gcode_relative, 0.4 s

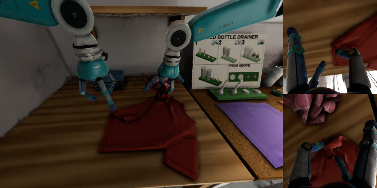R 505 -195 835, 17 -2 -99, -98 -13 -17, 43, tips 0 -28 123, 96 0 109, 0 28 123, -96 0 109. L 446 68 874, 0 0 -100, 46 -89 0, 36, tips 0 26 122, 92 0 112, 0 -24 122, -96 0 109. Base. Head -11 37. Camera 162 -17 1076, 78 -16 -61, -20 -98 0

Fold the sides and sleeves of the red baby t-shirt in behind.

T2 G91 G1 X-14.3 Y-42.6 Z-25.7 A0.0 B0.0 C15.0 S29.4
T2 M100 (thumb) 0.0 -3.2 0.3
T2 M100 (index) 0.0 0.0 -0.1
T2 M100 (middle) 0.0 -0.2 1.5
T2 M100 (ring) -1.5 0.0 0.0
